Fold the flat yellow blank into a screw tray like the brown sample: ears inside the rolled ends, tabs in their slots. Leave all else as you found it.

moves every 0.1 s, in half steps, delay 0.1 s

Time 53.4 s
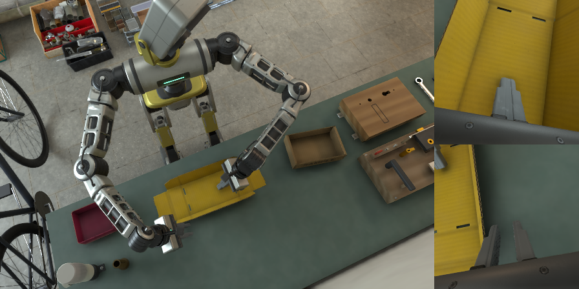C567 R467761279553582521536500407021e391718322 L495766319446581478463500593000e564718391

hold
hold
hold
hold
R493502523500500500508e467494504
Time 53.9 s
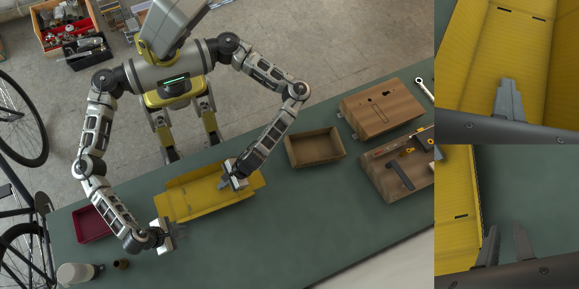C567 R465761278553582521536500407021e390718322 L495766319446581478463500593000e564718391

R484504550500502500528e438500511
R492504556
R513504550502500501503
R531502540
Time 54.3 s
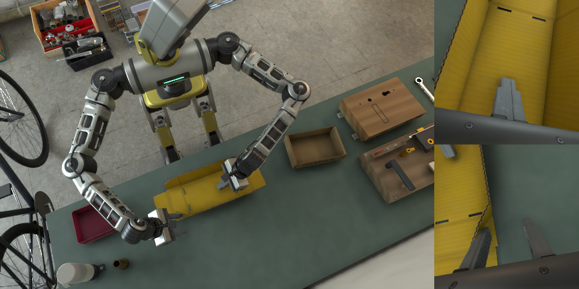C567 R463761286554582520535499406048e381718324 L495766319446581478463500593000e564717391

R536502531502500501485
R538504525
R538502520500500500471
R535502515
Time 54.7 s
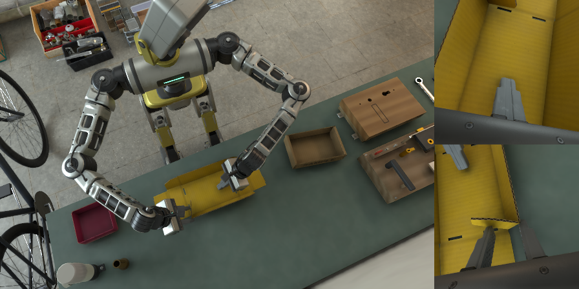C567 R469762293553582520535500406037e382719324 L495766319446581478463500593000e564717391

R532502512
R519502506
R508502502501498498527
R494502498
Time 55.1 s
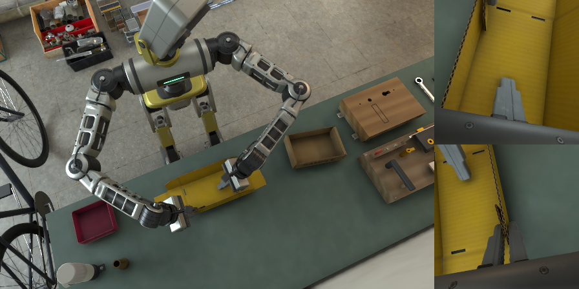C567 R475761295553582520535500406008e385719323 L495766319446581478463500593000e565717391

R481502494500500500528
R461502483
R448502479502500501492
R429502486
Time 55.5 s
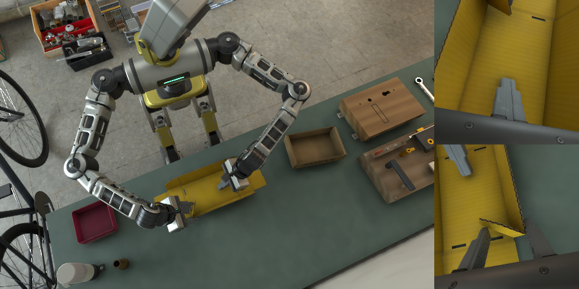C567 R471761294553582520536499407050e382719324 L495766319446581478463501593000e564717391

R418500501500500500488
R415496523
R422496546500500500494
R432498566
